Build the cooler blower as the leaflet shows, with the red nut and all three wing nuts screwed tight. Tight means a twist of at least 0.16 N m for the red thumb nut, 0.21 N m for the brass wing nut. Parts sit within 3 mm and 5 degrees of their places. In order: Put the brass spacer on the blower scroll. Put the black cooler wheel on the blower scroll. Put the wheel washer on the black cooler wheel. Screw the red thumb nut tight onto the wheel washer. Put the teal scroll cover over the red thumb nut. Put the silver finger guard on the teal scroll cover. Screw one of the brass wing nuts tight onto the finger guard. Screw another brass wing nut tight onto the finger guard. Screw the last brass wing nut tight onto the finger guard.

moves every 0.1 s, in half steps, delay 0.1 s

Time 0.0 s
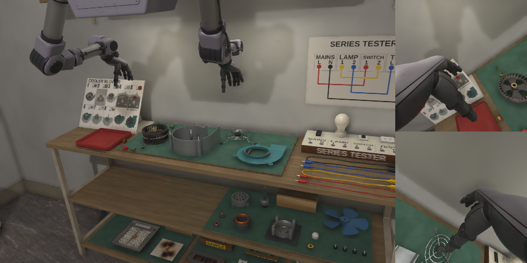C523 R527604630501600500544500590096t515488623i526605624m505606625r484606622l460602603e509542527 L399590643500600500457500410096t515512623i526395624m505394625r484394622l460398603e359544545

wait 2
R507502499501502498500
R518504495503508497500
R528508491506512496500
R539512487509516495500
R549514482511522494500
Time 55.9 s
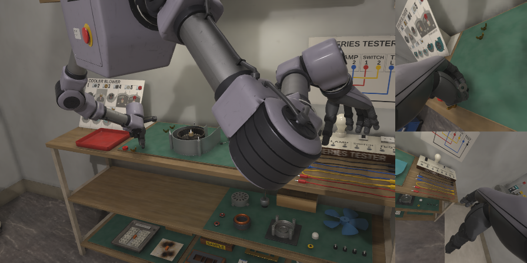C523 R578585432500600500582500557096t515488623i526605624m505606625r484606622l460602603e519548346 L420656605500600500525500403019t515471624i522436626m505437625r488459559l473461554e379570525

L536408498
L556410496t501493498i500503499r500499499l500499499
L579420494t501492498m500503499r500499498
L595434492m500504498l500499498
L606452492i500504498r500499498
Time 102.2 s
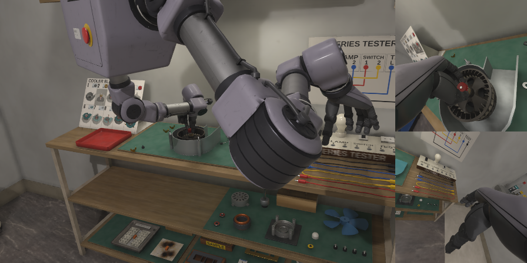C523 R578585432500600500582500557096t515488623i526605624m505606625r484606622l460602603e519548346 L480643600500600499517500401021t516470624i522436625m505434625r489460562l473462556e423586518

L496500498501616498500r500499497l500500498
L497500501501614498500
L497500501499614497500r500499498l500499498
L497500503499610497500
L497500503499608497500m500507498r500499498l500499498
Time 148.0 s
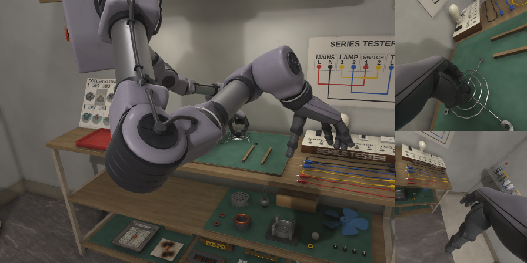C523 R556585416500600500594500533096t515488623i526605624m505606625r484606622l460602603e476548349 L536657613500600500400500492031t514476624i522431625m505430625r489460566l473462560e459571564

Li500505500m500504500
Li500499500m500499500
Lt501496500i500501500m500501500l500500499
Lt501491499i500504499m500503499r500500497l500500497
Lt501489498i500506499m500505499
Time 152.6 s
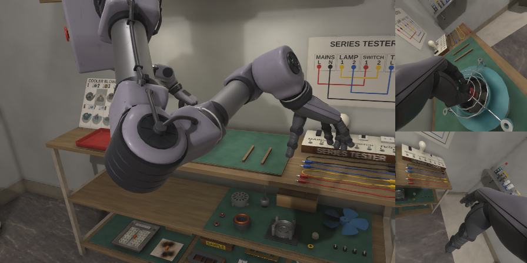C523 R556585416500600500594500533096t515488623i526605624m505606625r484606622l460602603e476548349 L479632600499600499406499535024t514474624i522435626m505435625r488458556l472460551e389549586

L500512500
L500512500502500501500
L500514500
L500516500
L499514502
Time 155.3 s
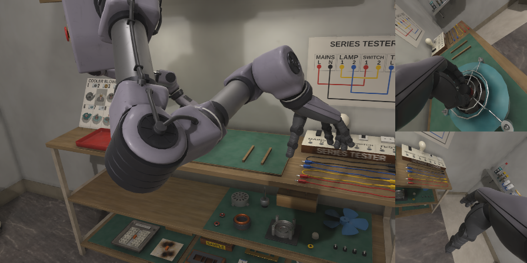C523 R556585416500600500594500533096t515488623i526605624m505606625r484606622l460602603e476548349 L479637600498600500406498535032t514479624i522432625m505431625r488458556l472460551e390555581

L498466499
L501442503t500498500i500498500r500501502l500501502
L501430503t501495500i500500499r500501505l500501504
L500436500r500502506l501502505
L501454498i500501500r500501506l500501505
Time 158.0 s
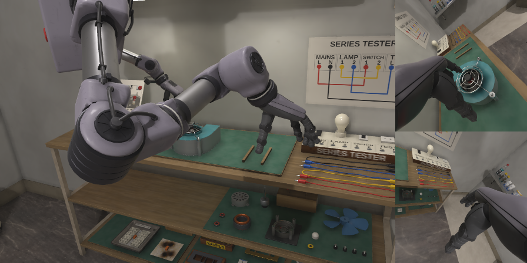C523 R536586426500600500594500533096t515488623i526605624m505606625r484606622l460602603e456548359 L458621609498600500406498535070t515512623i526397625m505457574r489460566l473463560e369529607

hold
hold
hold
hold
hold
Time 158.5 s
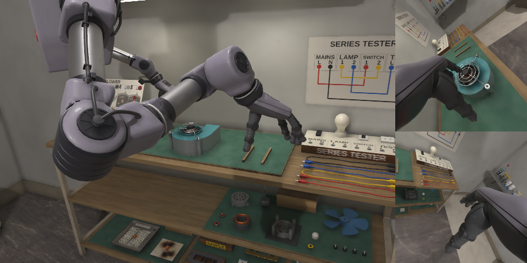C523 R534585427500600500594500533096t515488623i526605624m505606625r484606622l460602603e454548359 L456621610498600500406499535070t515512623i526397625m505457574r489460566l473463560e367529608

hold
L495510517500494500500t500499500i500502500
L487522538500488500500t500495501i499505500
L481534564500482500500t500492501i499507500
L477544582501478498500t500490501i499506499
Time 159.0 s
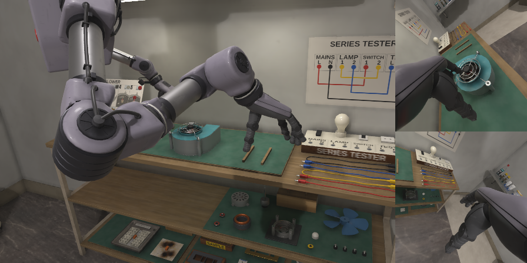C523 R534585427500600500594500533096t515488623i526605624m505606625r484606622l460602603e454548359 L454624615498600500405498530063t515508624i525404627m505457574r489460566l473463560e367532607

L475550592501474498500t500490500
L472554593500474500500t500490500i500505499
L471556594500474500500t500490500i499507500
L473556591503474499500t500489500i499510500
L474558589503474499500t500489500i499510500
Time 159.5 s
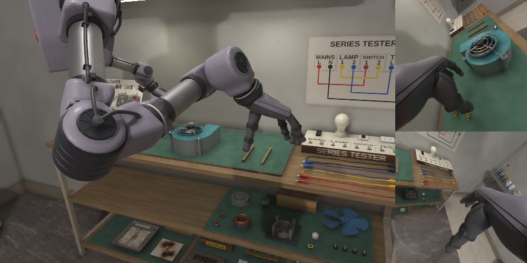C523 R534585427500600500594500533096t515488623i526605624m505606625r484606622l460602603e454548360 L448637639500600499400500508042t515492624i524414626m505457574r489460566l473463560e371546601

L475560581503476499500t500490500i499511500
L482552560502484501500t500498500i500503500m500500499
L488540536502490501500t500504500i500501500m500500499
L495522517t500502500i500502500m500500501
L498508505t500496500m500500501
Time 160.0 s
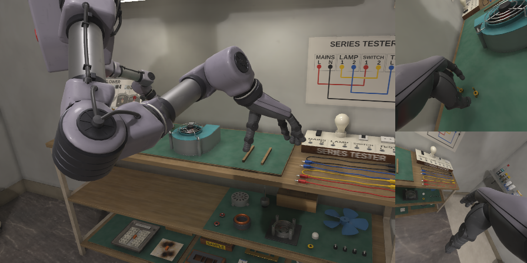C523 R534585427500600500594500533096t515488623i526605624m505606625r484606622l460602603e454548360 L443650654501600499400501492031t515486624i523424626m505457574r489460566l473463560e384557598

Li499505499m500500499
Lt500499500i500501500m500500499
Lt500499500
Lm500500501
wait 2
L500512496
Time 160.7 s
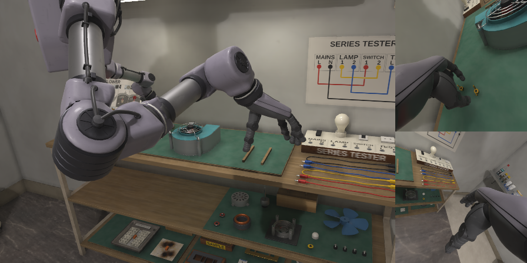C523 R534585427500600500594500533096t515488623i526605624m505606625r484606622l460602603e454548359 L443650655500600500400500492025t515481625i523427626m505457574r489460566l473463560e384557598

L499526488
L498538484499498502500
L499538488
L500532496
L501526498
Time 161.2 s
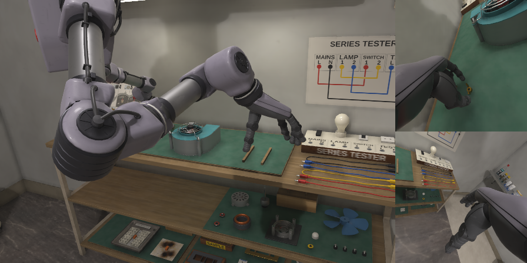C523 R534585427500600500594500533096t515488623i526605624m505606625r484606622l460602603e454548359 L443659652500600500400500491025t515481625i523427626m505457574r489460566l473463560e389561595

L500520500
L501512498
L500504500
hold
hold
hold
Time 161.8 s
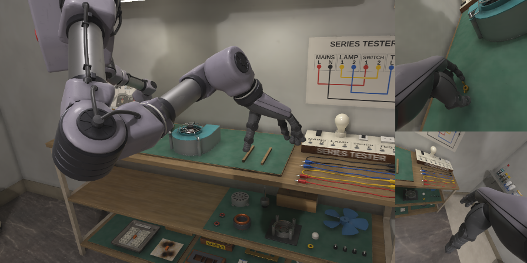C523 R534585427500600500594500533096t515488623i526605624m505606625r484606622l460602603e454548359 L443661652499600500400499491025t515481625i523427626m505457574r489460566l473463560e393563595

Lt500496500i500504500
Lt500493500i500506500
Lt500495500i500506500
Lt500495500i500506500
Lt500496500
Lt500498499i500503499
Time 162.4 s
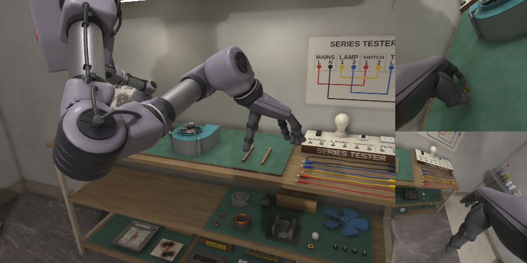C523 R534585427500600500594500533096t515488623i526605624m505606625r484606622l460602603e454548359 L443661652499600500400499491015t515475625i522433626m505457574r489460566l473463560e393563595

Lt500494499i499507498m500500499r500500499l500500499
Lt501490497i499511496m500500497r500500497l500500497
Lt501488497i499512496
Lt502488497m500500497r500500497l500500497
Li499511497m500500497r500500497l500500498
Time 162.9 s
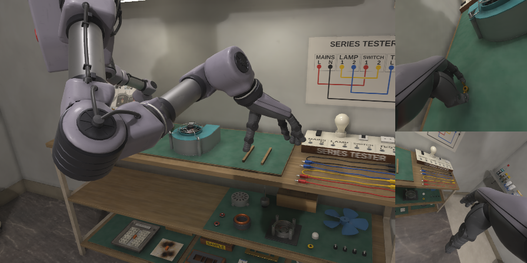C523 R534585427500600500594500533096t515488623i526605624m505606625r484606622l460602603e454548359 L443661652499600500400499491014t514474624i522435625m505456571r489460563l473463556e393563595

Lm500500497l500500498
Lm500500497r500500497l500500498
L500492500
L500474496500496500500m500500497r500499497l500499498
L500460485502488501500
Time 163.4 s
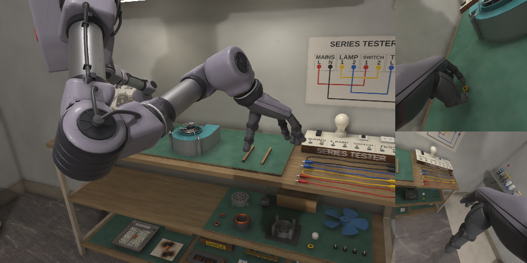C523 R534585427500600500594500533096t515488623i526605624m505606625r484606622l460602603e454548359 L443659652499600500401499490014t514474624i522435625m505456567r488459558l473462553e389562595

L504456462500474500500t503488498m500500497r500499498l500499498
L508456447500466500500
L510460439499462497500
L512464439501460498500m500499499r500499499l500499499
L512466439501460498500
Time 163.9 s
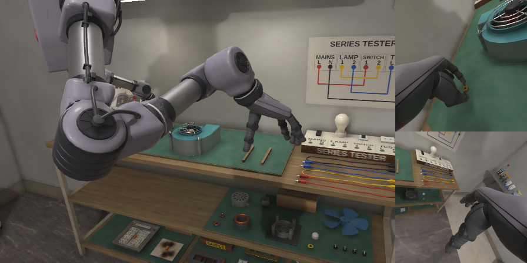C523 R534585427500600500594500533096t515488623i526605624m505606625r484606622l460602603e454548359 L444648640499600500407499462014t515474624i522435626m505456564r488458556l473461551e367558588

L515464432500456500500
L514462423500448500500
L514460414501442498500
L515458408501436498500
L515460406500434500500
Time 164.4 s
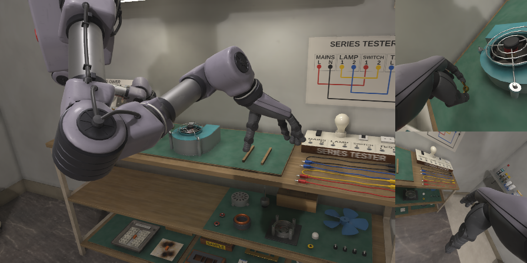C523 R534585427500600500594500533096t515488623i526605624m505606625r484606622l460602603e454548359 L448638619500600499435499424014t515474624i522435626m505455563r488457556l472460551e359564572

L516464409500436500500
L513478422499446502500
L509490440499458502500
L506502461499474502500
L503506484
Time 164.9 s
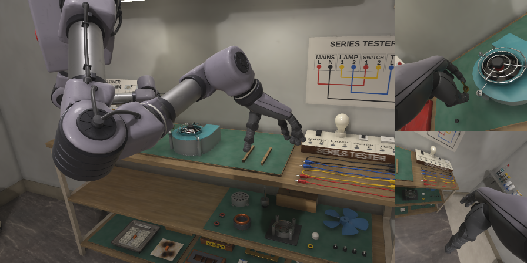C523 R534585427500600500594500533096t515488623i526605624m505606625r484606622l460602603e454548360 L451632601501600499472500404014t515474624i522435626m505455563r488457556l472460551e368578545

hold
hold
hold
hold
L506508496
L515514491
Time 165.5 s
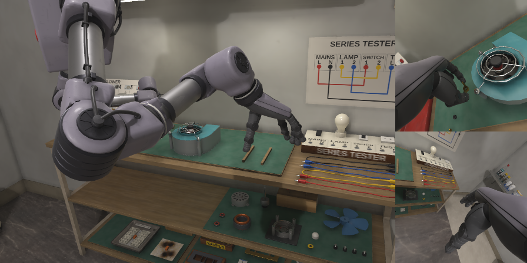C523 R534585427500600500594500533096t515488623i526605624m505606625r484606622l460602603e454548359 L451633601500600499473499404014t515474624i522435626m505455563r488457556l472460551e369579543

L517518490500498500500
L512516492
L506516496
L501514498
L500514500
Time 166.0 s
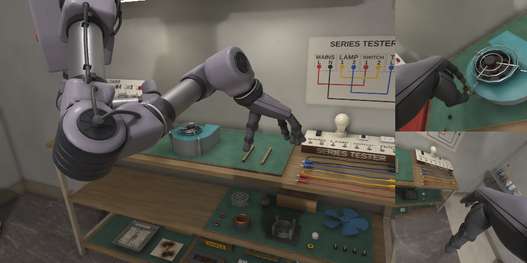C523 R534585427500600500594500533096t515488623i526605624m505606625r484606622l460602603e454548360 L454637599500600499474499403014t515474624i522435626m505455563r488457556l472460551e374581540

L500514500
L500512500
L500510500
L500506500
hold
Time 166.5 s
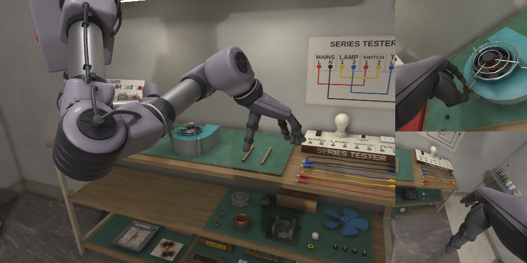C523 R534585427500600500594500533096t515488623i526605624m505606625r484606622l460602603e454548359 L454640599500600499474499404014t515474624i522435626m505455563r488457556l472460551e374581539

hold
L500502500500494500500t502494499i500506499
L498500499500484500500t500501500i500501500
L499500497500460500500i500499500
L499500497500434500500
L502500496502414501500t500501500i500499500
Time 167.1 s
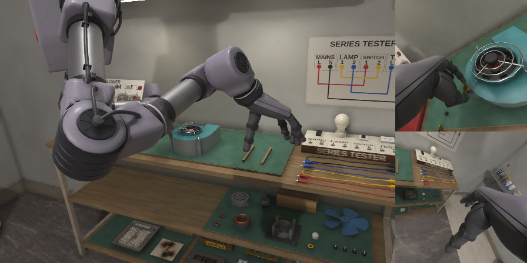C523 R534585427500600500594500533096t515488623i526605624m505606625r484606622l460602603e454548360 L453640599501600499494499400016t514475625i522434626m505455563r488457556l472460551e381584536

L502498496501408503500i500499500
L502498496499412502500t500503500i500497500m500501504r500501503l500501503
L502496496499422502500m500501507r500501505l500501504
L501498498501452503500m500501507r500501505l500501505
L500498500501480503500t501500500i500499500m500500506r500501506l500501505
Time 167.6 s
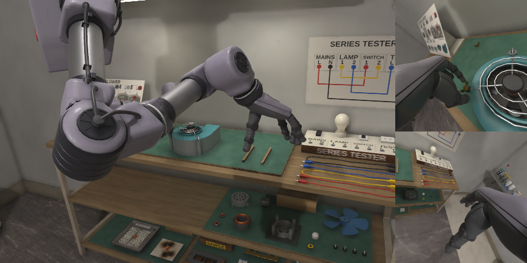C523 R534585427500600500594500533096t515488623i526605624m505606625r484606622l460602603e454548360 L454640598501600500562499422019t514477625i522431626m505457569r488458559l473461554e399587537

Lm500500504r500501505l500501504
L500500500r500501504
Ll500500501
Lm500500501l500500501
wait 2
L503500499
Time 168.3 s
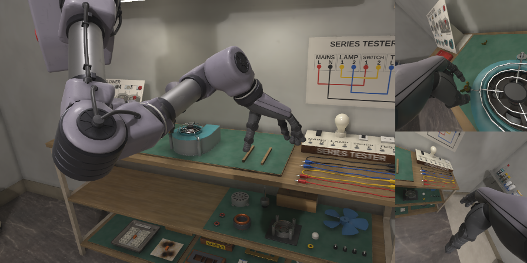C523 R534585427500600500594500533096t515488623i526605624m505606625r484606622l460602603e454548359 L454640598500600500565500424019t515477625i523430626m505457574r489460566l473463559e399587537

hold
L500500500
hold
Lt500496500i500504500
L500502500t500494500i500506500
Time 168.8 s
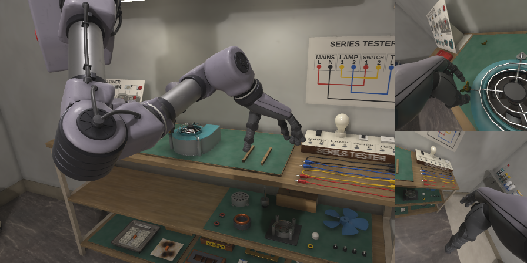C523 R534585427500600500594500533096t515488623i526605624m505606625r484606622l460602603e454548359 L454640598500600500565500424018t515476625i522431626m505457574r489460566l473463559e399587537

Li500506500
Lt500495500i500506500
Lt500498500i500502500
Lt500491498i499509497m500500499r500500499l500500499
Lt500499500i500501500m500499500r500500501l500500501
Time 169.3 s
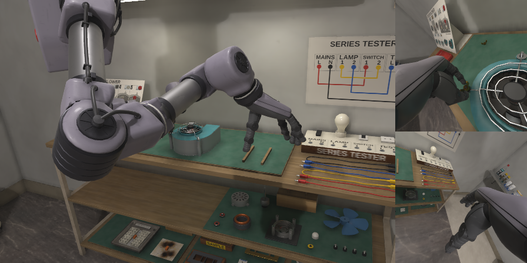C523 R534585427500600500594500533096t515488623i526605624m505606625r484606622l460602603e454548359 L454640598500600500565500424005t515468624i522440625m505457574r489460565l473463559e399587537

Lt500497499i500503499m500499500r500500501l500499500
L500500500500502500500t500497499i499505499m500500498r500500499l500500499
L500500500500506500500t500501501i500498501m500501500r500500499l500501500
L500500500500512500500r500500501l500500501
L501500498500522500500m500500501r500500501l500500501
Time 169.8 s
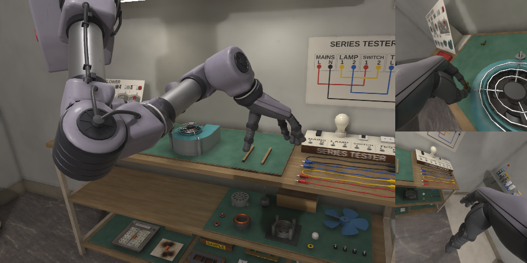C523 R534585427500600500594500533096t515488623i526605624m505606625r484606622l460602603e454548359 L454640598500600500562500421004t515467624i522440626m505457574r489460566l473463560e398587537

L500500500500544500500t500501500
L498500504500576500500
L498502504500600500500
L498500504500610500500i500501499
L501500503499610497500
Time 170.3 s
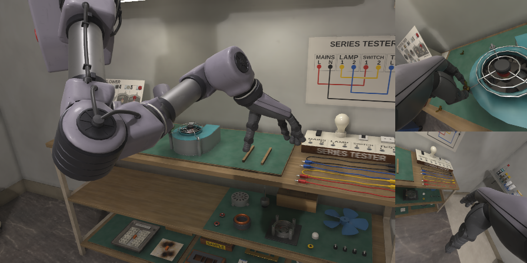C523 R534585427500600500594500534096t515488623i526605624m505606625r484606622l460602603e454548359 L454640598499600500498500400006t515468625i522438626m505457574r489460566l473463560e381584536

L501500503499612497500i500502499
L503498503499610497500t499499500
L504498502499610497500
L504498502499610497500i500502500
L504498500499612497500i500502500
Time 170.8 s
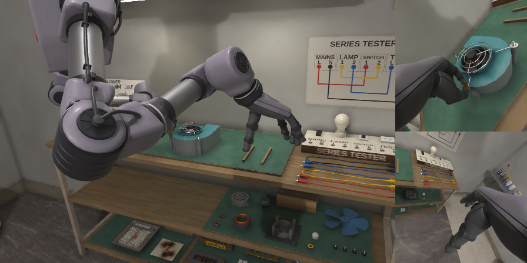C523 R534585427500600500594500534096t515488623i526605624m505606625r484606622l460602603e454548359 L454640599499600501415499447005t515468625i522438626m505457574r489460566l473463560e361572556

L504498500498608499500i500503500
L504500500498608499500
L504500500498606499500i500502499
L503500499497608501500t501500500
L503498497496610500500
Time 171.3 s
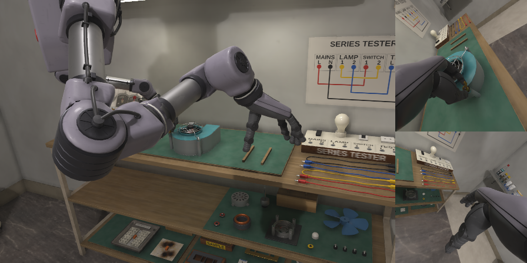C523 R534585427500600500594500533096t515488623i526605624m505606625r484606622l460602603e454548359 L455641599499600502408499539005t515468625i522440625m505457574r489460566l473463560e364560583

L503496497496612500500
L502496496497610501500
L502498496497612501500t499499499
L502494496497572501500
L502488501497484501500t499498499i500501500
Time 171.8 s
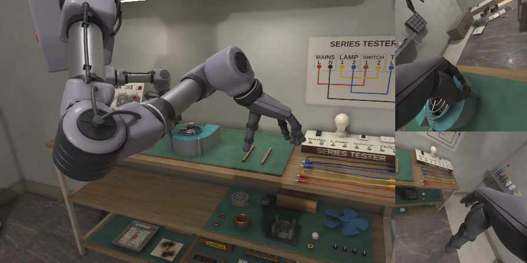C523 R534585427500600500594500533096t515488623i526605624m505606625r484606622l460602603e454548360 L456640598501600500473500596007t516470625i522440625m505457574r489460566l473463560e384568586

L498484504499410502500i500499500
L494484504499382502500t499497499
L497486501500380500500t500499500
L498488499499386497500t500500501
L498490499499394497500
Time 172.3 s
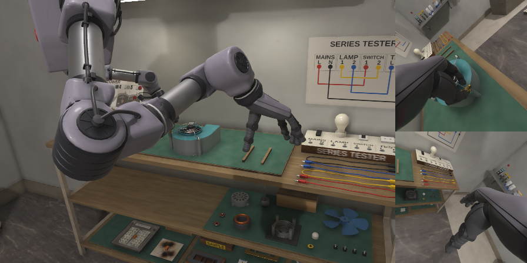C523 R534585427500600500594500533096t515488623i526605624m505606625r484606622l460602603e454548359 L455637599499600501407498536004t515467624i522440625m505457574r489460566l473463560e363557587

L498494499499398497500
L498498499501396498500
L496502498503392499500
L496502498503386499500
L499500497503380499500
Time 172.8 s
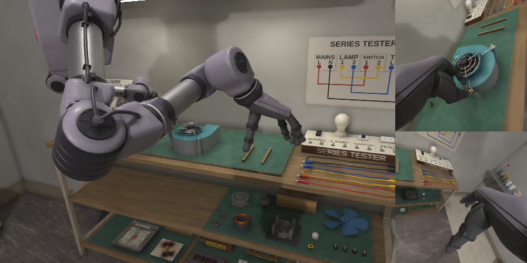C523 R534585427500600500594500533096t515488623i526605624m505606625r484606622l460602603e454548359 L454636599500600499416499446005t515467625i522440625m505457574r489460566l473463560e359570559

L499500497502374501500
L500504496504374502500
L499508497504376502500
L500516496501376503500
L500524496501376503500i500499501
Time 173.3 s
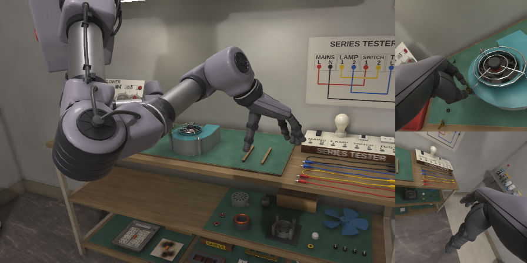C523 R534585427500600500594500533096t515488623i526605624m505606625r484606622l460602603e454548360 L454637599501600500511500401004t515467625i521441624m505457574r489460566l473463560e383584536

L498526495500438504500
L497524492498532504500
L492524492496598505500i501491504
L490524493496618505500i501489504
L492524494498624504500i501488505
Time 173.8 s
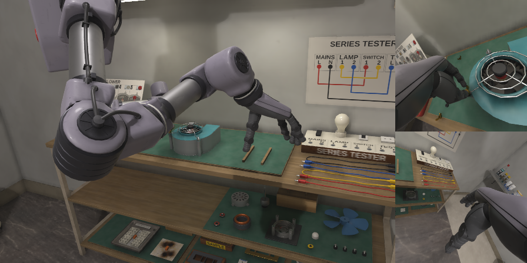C523 R534585427500600500594500533096t515488623i526605624m505606625r484606622l460602603e454548360 L455637600501600501485501401001t515467625i521447623m505457574r489460566l473463560e378583537

L492524494498624504500i501486505
L492524494498622504500i501484505
L491524496498622505500i501482505
L490524498498616505500i502480505
L492526499498610504500i502479505
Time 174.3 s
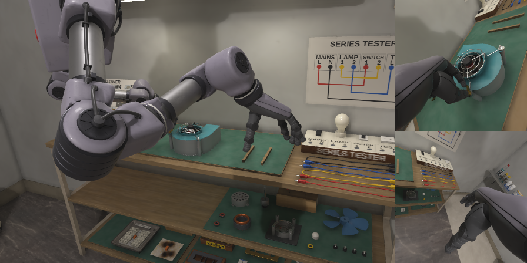C523 R534585427500600500594500533096t515488623i526605624m505606625r484606622l460602603e454548359 L456637599501600501405501467001t515467625i521447623m505457574r489460566l473463560e359568564

L492526499498608504500i502478505
L491526500500606504500t499500499i502476505
L493526501500608504500i502475505
L493526501501614503500i502474505
L496526500502620501500t497501500i503474505
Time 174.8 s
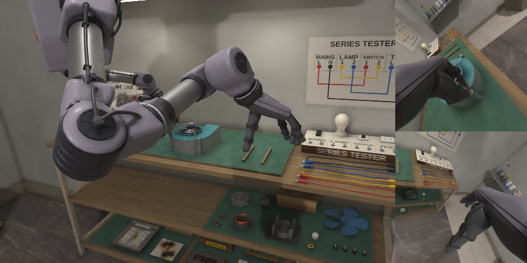C523 R534585427500600500594500533096t515488623i526605624m505606625r484606622l460602603e454548360 L456637598500600500420500560003t518467624i521443624m505457574r489460566l473463560e368558589

L498526499502622501500t497500500i502483504
L500526496502608501500t498493499i500500501m500500499r500500499l500500499
L496520494501526503500t501486496i499511497m500500497r500500497l500500497
L493502497501436503500t503487496i498520494
L490484509503388503500t502489496i499515494m500500497r500500497l500500497
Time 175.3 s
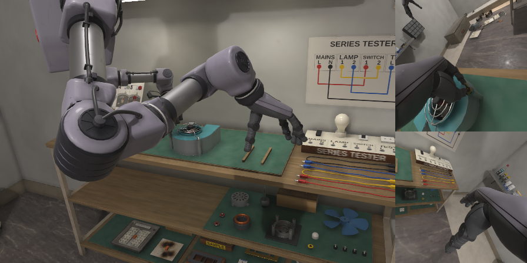C523 R534585427500600500594500533096t515488623i526605624m505606625r484606622l460602603e454548359 L456639598500600500454500589000t514458622i522440625m505456571r489460564l473462557e379565587

L490482507501378503500t502496499i499512496m500500497r500500497
L497486503499386497500t500513504i501493503m500500504r500500503l500500503
L498490499500394496500i501493503
L499494497502396496500m500500504
L499498497501404498500
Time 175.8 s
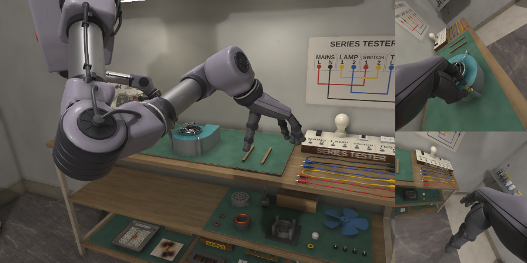C523 R534585427500600500594500534096t515488623i526605624m505606625r484606622l460602603e454548359 L454636599499600500400499507004t515467624i522440626m505457574r489460566l473463559e359559580

L501500498501442498500
hold
hold
L500500500
hold
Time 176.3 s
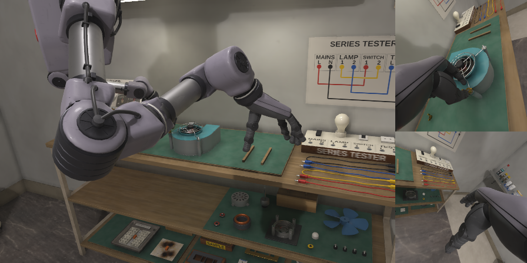C523 R534585427500600500594500533096t515488623i526605624m505606625r484606622l460602603e454548359 L455636599500600500402500482005t515468625i522440626m505457574r489460566l473462560e357563572

L500500500500484500500
L497500501500454500500
L496500498500430500500
L496500498500418500500
L498500499502408501500
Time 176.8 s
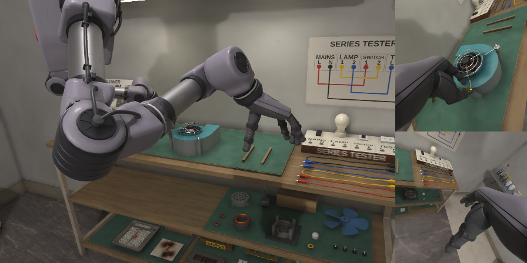C523 R534585427500600500594500533096t515488623i526605624m505606625r484606622l460602603e454548359 L454636599500600499418499443005t515468625i522440626m505457574r489460566l473462560e359570558

L496502498502394501500
L497504497502382501500
L500508496502376501500
L502514496502376501500
L502522496501378503500
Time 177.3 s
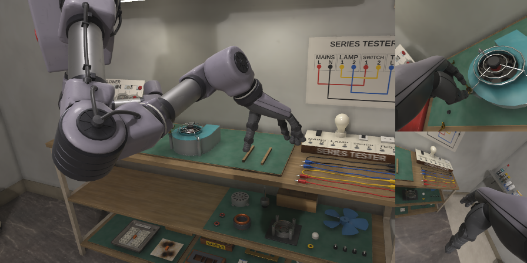C523 R534585427500600500594500533096t515488623i526605624m505606625r484606622l460602603e454548360 L454637599501600500506500400004t515468625i521441625m505457574r489460566l473462560e382584536

L498526495498398504500i500498500
L496526489498444504500
Lt500498500i500494502
Li501493503
Lt500498499i501492503
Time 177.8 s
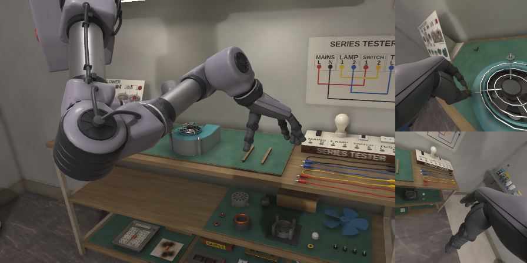C523 R534585427500600500594500533096t515488623i526605624m505606625r484606622l460602603e454548360 L454637599501600502550502414004t515468625i521444624m505457574r489460566l473462560e395587536

L494522489495494502500i501491503
L494522489495484502500
L494520489495472502500i501490504
L494518489493458501500t500501501i501489504
L492512488493468501500
